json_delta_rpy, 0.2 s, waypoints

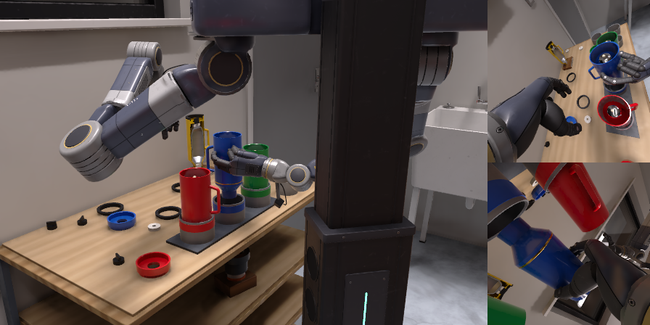R 464 153 228, 93 31 21, -31 95 0, 79, tips 15 0 125, 24 94 126, 7 93 125, -10 43 55, -22 42 51. L 402 326 327, -1 0 -100, -97 25 1, 68, tips 15 -5 124, 24 -89 125, 7 -89 125, -10 -40 66, -21 -39 59. Base. Camera -784 312 615, 94 -15 -31, -16 -99 -1

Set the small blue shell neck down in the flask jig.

{"right": {"position": {"x": -1.7, "y": -0.3, "z": -27.4}, "rotation": {"roll": 0.6, "pitch": -1.3, "yaw": 0.0}, "grip": 0.67, "thumb": {"thumb_x": -0.3, "thumb_y": 33.9, "thumb_z": -2.0}, "index": {"index_x": -0.8, "index_y": -16.2, "index_z": 0.9}, "middle": {"middle_x": -1.1, "middle_y": -19.4, "middle_z": -2.4}, "ring": {"ring_x": -0.1, "ring_y": 0.2, "ring_z": -0.3}, "little": {"little_x": 0.4, "little_y": 0.0, "little_z": 0.0}}, "left": {"position": {"x": 0.1, "y": 0.2, "z": -0.1}, "thumb": {"thumb_x": -0.1, "thumb_y": -0.1, "thumb_z": 0.0}, "index": {"index_x": 0.5, "index_y": 0.3, "index_z": 0.2}, "middle": {"middle_x": 0.4, "middle_y": 0.2, "middle_z": 0.3}, "ring": {"ring_x": -0.1, "ring_y": 0.2, "ring_z": 0.3}, "little": {"little_x": 0.3, "little_y": 0.0, "little_z": 0.2}}}
